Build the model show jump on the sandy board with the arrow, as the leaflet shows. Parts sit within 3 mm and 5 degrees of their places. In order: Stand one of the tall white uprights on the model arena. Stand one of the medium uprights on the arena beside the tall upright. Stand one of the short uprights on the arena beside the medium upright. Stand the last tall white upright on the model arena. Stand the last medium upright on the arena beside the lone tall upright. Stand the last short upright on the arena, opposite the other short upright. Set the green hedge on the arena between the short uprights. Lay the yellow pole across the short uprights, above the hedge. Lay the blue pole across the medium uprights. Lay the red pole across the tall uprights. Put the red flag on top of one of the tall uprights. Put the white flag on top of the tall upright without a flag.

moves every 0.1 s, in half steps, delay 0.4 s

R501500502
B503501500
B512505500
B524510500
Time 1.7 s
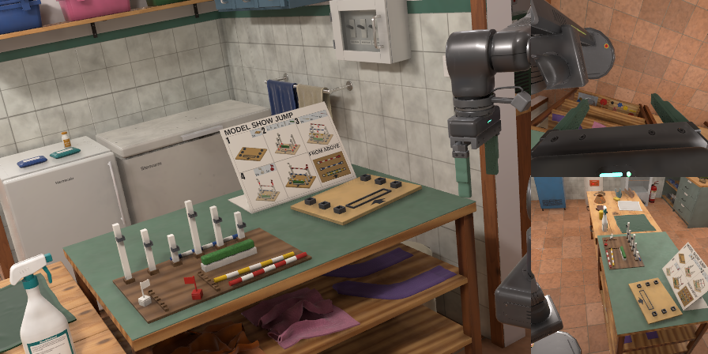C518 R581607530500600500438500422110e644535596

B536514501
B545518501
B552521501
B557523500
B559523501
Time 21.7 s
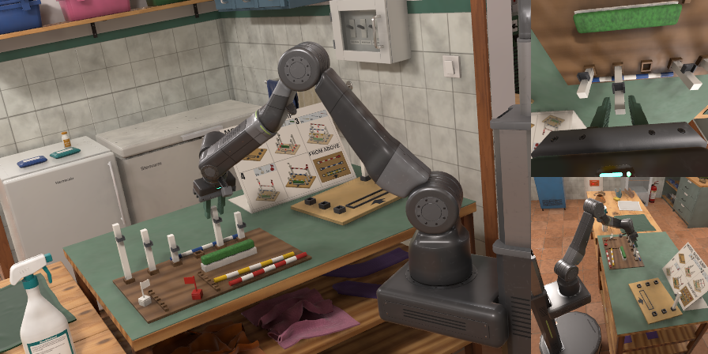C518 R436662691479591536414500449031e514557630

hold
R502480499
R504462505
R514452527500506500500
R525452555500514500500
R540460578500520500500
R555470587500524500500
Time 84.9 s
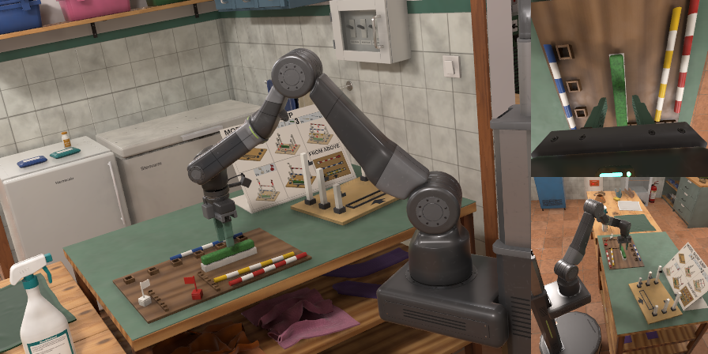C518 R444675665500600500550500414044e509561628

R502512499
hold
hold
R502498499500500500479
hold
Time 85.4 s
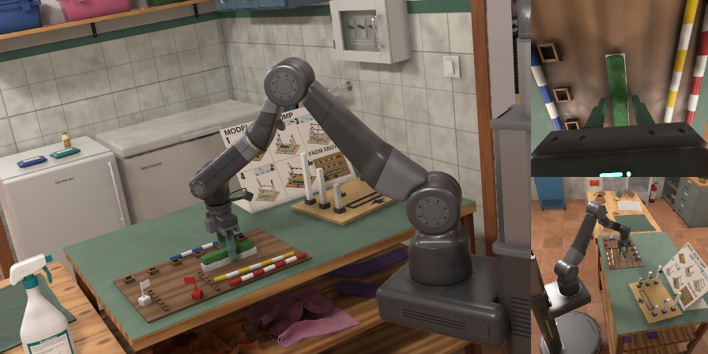C518 R445685665501600500550500413044e504565630

hold
hold
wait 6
R502498499501500502493
hold
R502498499500500500504
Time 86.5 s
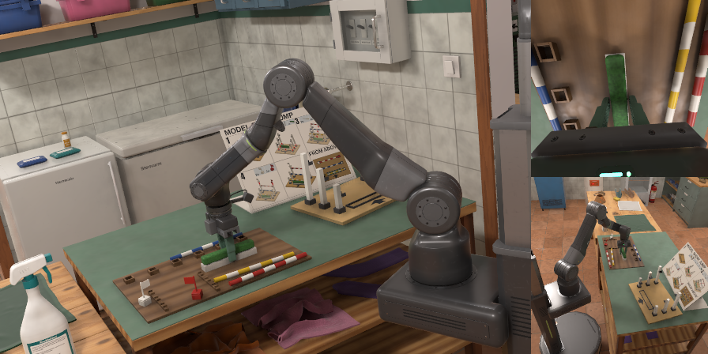C518 R445686665501600500550500413028e504566630

hold
hold
hold
hold
R502482499
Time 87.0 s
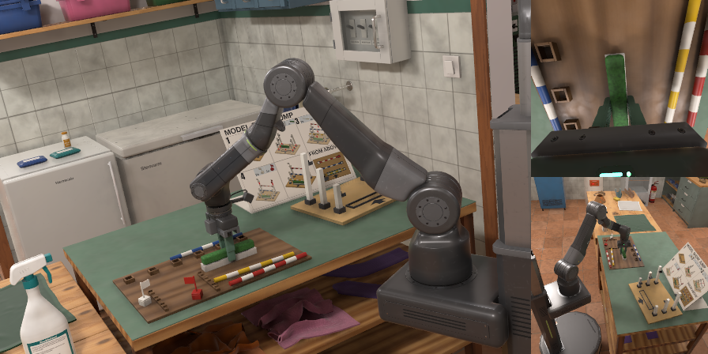C518 R444686665501600500550500413027e504565630

R504460501
R507432502
R510412506
R523402515
R540406526
R559420540498498501500
R571436549
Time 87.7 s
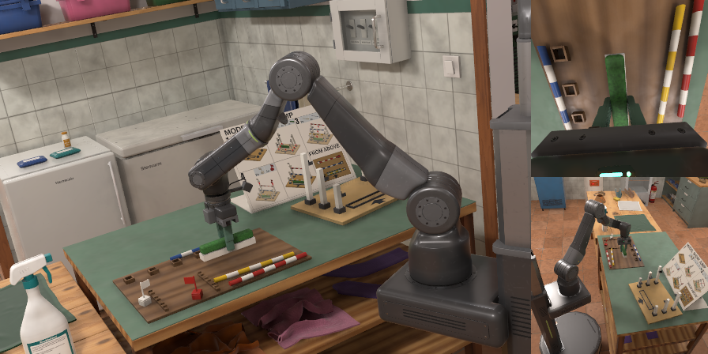C518 R445678665500600500550500413027e508562629

R582454557500498500500
R587468559502496499500
R591480560
R591488560499496498500
R591494560
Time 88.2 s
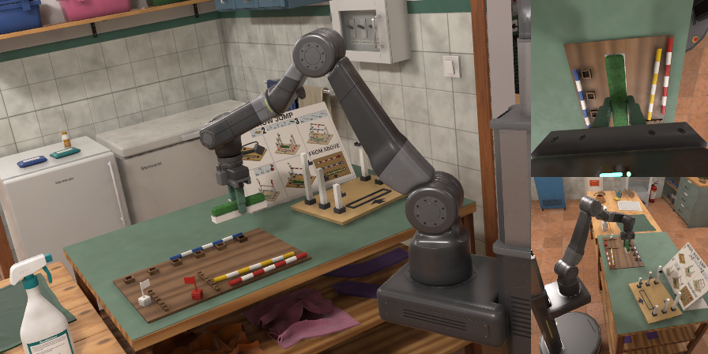C518 R458655675500600499551500414027e523551629

R590498563500498500500
R591498562502496499500
R591498560502496499500
R591498560
R589498561500498500500
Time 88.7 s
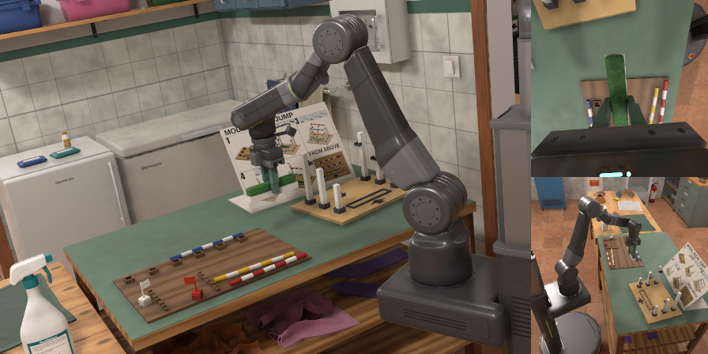C518 R482651692500600499553499415027e536546634

R589498561500496500500
R591498560
R591500560502496499500
R591500560
R589504561499496498500
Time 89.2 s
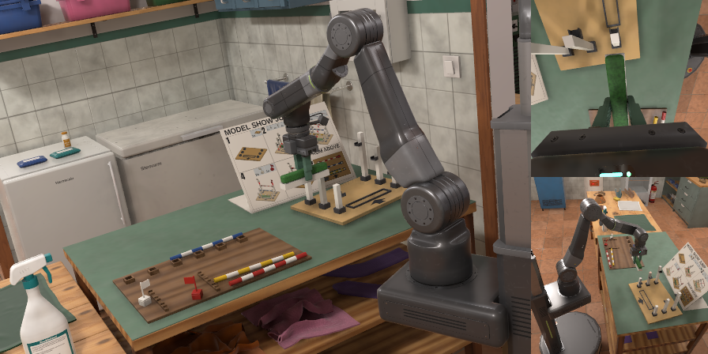C518 R506651710499600499556500417027e545544640

R589508561
R587518559502498499500
R586528556502498499500
R576548550500498500500
R563566543500498500500
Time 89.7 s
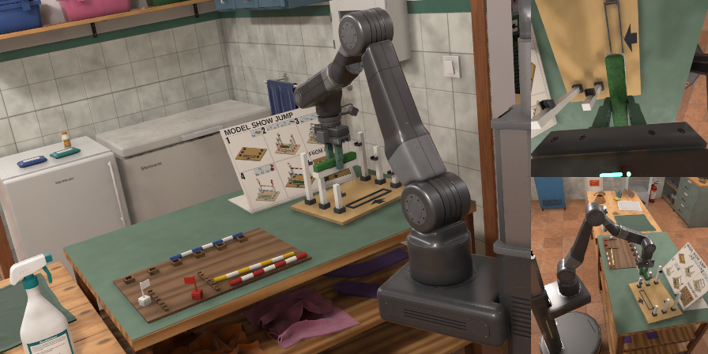C518 R530652727500600499559499419027e552546649

R540582526502498499500
R519588509
R506574500
R501550498
R501522496
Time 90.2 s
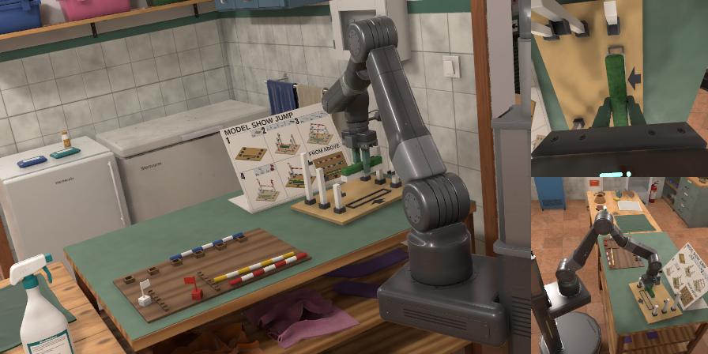C518 R550665741499600499560499420027e558553664

R499506496
R499498498
hold
hold
hold
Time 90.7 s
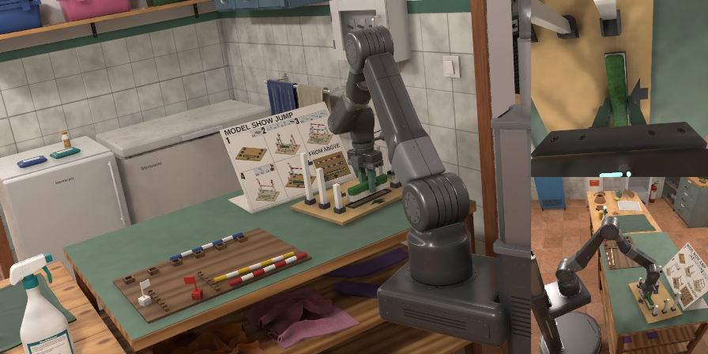C518 R552680742500600500561500420027e556559673

R499496496
R498496494
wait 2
R499498498
hold
R499500498
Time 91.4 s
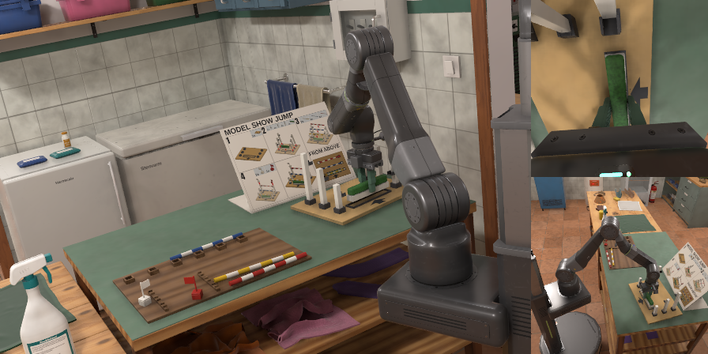C518 R551679742500600500560500420027e556559673

R499506498
R499508498
R499510498
R499508498
R499508498
R501508498
R501510498
R499508498
